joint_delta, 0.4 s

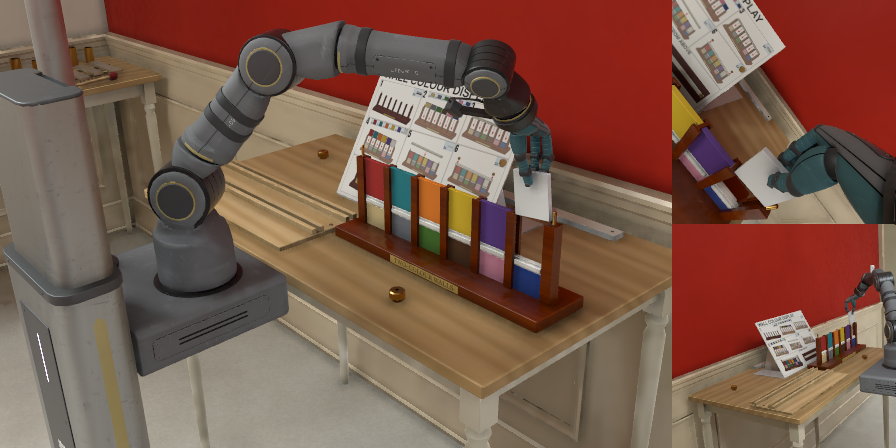R joints 49 31 -7 66 37 62 -71, 449 -381 1007, 2 -9 -100, 100 6 1, 4, tips 12 31 105, 17 48 106, 4 47 105. Torso joints 470. Base. Camera -499 -1106 1461, 56 72 -41, 78 -63 -5

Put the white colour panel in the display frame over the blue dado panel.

R520537507456520542513496t499509497i500497499m500495498
